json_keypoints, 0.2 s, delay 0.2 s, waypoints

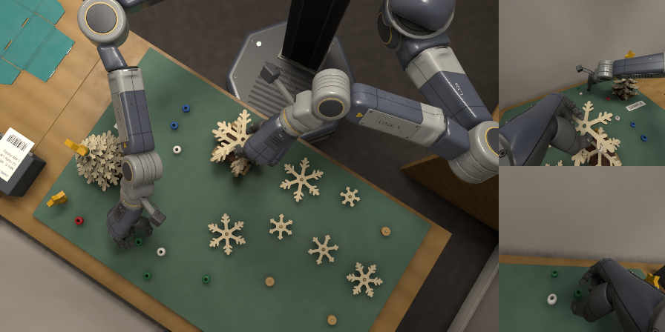R 738 -129 68, 25 34 -91, 86 -51 4, 20, tips 15 22 125, 15 71 126, 7 44 74, -10 40 66, -21 39 60. L 436 11 248, -1 -43 -90, -99 13 -5, 15, tips 15 -25 124, 15 -67 125, 7 -44 68, -10 -41 61, -22 -40 55. Base. Camera 582 96 1173, -11 -5 -99, -44 90 0
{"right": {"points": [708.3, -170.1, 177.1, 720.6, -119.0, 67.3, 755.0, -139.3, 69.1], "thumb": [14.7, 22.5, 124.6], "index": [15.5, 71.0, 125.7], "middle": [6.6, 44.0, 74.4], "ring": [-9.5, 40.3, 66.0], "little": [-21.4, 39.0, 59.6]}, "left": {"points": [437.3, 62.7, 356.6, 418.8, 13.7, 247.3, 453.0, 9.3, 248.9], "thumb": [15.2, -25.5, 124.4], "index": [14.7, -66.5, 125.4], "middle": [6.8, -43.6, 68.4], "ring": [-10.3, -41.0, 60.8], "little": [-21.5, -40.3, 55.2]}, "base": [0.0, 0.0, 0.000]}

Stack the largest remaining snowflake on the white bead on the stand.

{"right": {"points": [708.7, -169.5, 176.0, 720.8, -118.4, 66.2, 755.6, -139.0, 67.9], "thumb": [14.6, 22.6, 124.6], "index": [15.5, 70.9, 125.6], "middle": [6.6, 44.1, 73.9], "ring": [-9.5, 40.4, 65.8], "little": [-21.1, 39.3, 59.0]}, "left": {"points": [438.6, 63.2, 355.6, 426.8, 13.2, 246.7, 446.7, 10.5, 247.6], "thumb": [15.7, -30.1, 123.6], "index": [16.1, -61.2, 123.8], "middle": [6.7, -43.6, 69.1], "ring": [-10.5, -41.2, 60.5], "little": [-21.5, -39.5, 55.6]}, "base": [-0.6, 0.2, 0.000]}
